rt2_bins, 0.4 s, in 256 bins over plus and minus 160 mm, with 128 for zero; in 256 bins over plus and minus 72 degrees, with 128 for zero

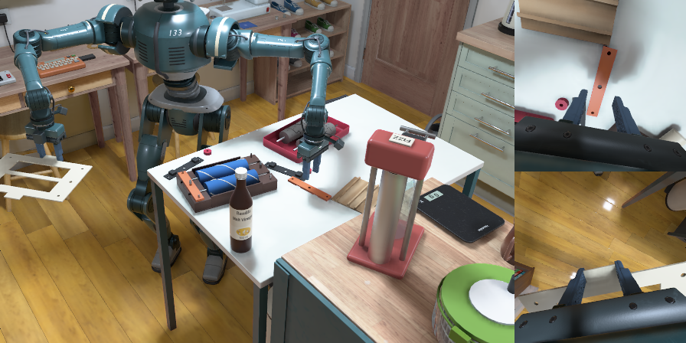R 546 -210 109, 1 1 -100, -5 100 1, 49. L 318 599 71, 0 0 -100, 91 -41 0, 44. Base. Camera 1785 827 1099, -79 -22 -57, -28 96 2

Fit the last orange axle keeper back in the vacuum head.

0 128 128 128 128 128 128 164 128 128 118 127 127 127 153 128 128 128
